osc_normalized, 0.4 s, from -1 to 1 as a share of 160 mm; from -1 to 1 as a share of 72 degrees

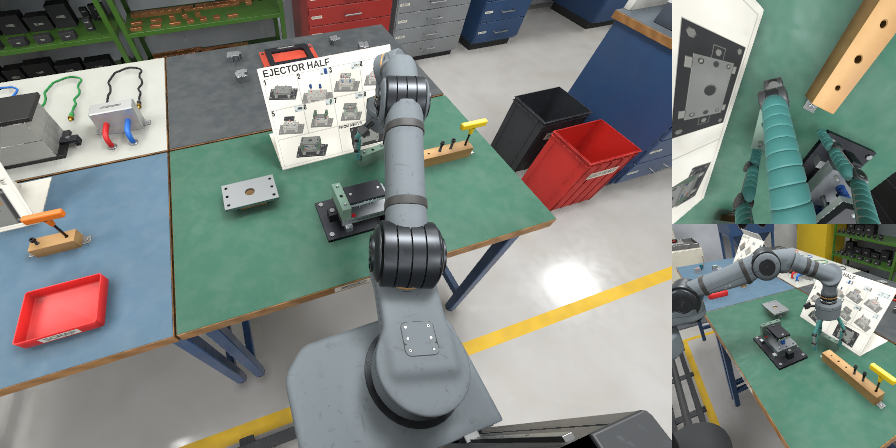R 685 -219 37, 1 0 -100, -34 -94 0, 112. Base. Camera 8 146 748, 54 -18 -82, -31 -95 0

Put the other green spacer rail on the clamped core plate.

[0.002, 0.005, 0.063, 0.001, 0.000, 0.004, -0.62, 0.000, 0.000, 0.000]
